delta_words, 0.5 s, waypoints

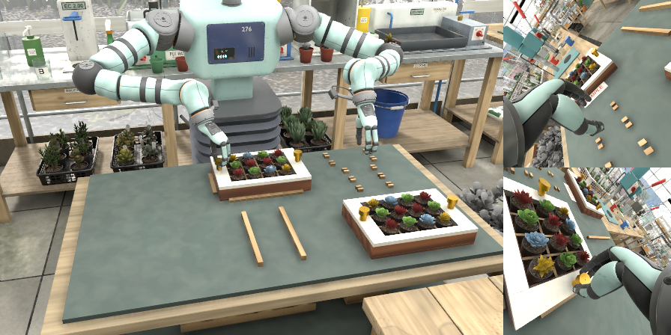R -91 610 1122, 0 100 0, 67 0 -74, 19, tips 13 20 105, 18 52 106, 3 52 106. L 309 567 1129, 0 100 0, -23 0 97, 43, tips 13 -11 105, 18 -67 106, 4 -67 105. Base. Camera 699, 0 49 87, 100 0 0

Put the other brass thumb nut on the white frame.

R down 1 tipaway 0 open 14t500492500i500511500m500510499 L left 114 down 11 away 25 ccw 8 close 12t500491499i500507499m500505499 B500500500
